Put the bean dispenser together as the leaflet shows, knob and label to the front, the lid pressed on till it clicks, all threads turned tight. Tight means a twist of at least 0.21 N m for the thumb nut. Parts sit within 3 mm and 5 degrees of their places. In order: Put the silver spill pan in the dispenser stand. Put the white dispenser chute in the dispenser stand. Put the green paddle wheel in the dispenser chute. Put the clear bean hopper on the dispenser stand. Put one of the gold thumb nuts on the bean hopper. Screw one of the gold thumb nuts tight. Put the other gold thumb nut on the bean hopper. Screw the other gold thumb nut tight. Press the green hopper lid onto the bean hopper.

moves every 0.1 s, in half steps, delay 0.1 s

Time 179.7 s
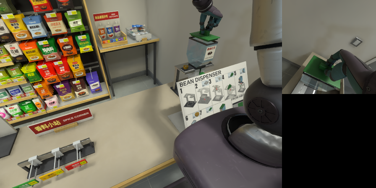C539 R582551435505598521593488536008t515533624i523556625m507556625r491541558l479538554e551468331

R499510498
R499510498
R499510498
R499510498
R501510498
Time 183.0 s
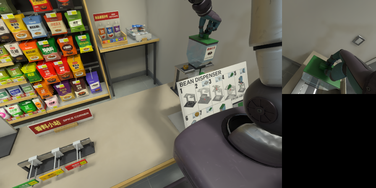C539 R582555435503598521593489536009t516533624i523557625m508557625r491541558l479538554e552468332

Rt500497500i500504500m500504500
Rt500491499i500510499m500512499r500500502l500500501
Rt500478500i499518500m499520500r500499504l500500503
Ri500522500m499523500
Ri500517500r500498503l500500503
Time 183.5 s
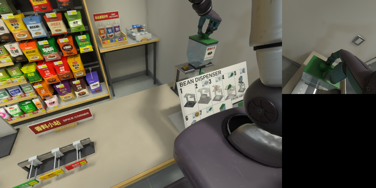C539 R582555435503598521593489536039t516518624i523572626m507573625r491540560l479538556e552468332

Ri501509500r500500502l500501503
Rm500502500r500500502l500500501
Rr500500502l500500501
Rl500500501
Rr499500502
hold
R501488498
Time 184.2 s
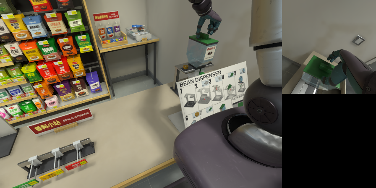C539 R582555435503598521593489536061t515509624i524584626m507585625r490539565l479539560e552468332

R501470498r500501501
R500448487498500501500
R498428471
R495420447496500499500
R491424428
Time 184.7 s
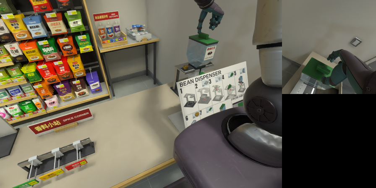C539 R582547432503598520593489536061t515509624i524584626m507585625r490540566l478539560e553466328

R491436421
R492452431
R495466449
R498478465
R500486479
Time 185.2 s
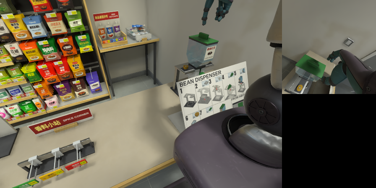C539 R580535419504598519593489536061t515509624i524584626m507585625r490540566l478539560e557461313

R500494487
hold
hold
hold
hold
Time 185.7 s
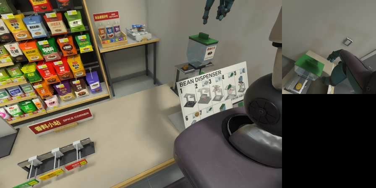C539 R580534417504598519592489537061t515509624i524584626m507585625r490540566l478539560e558460310

hold
hold
hold
hold
hold
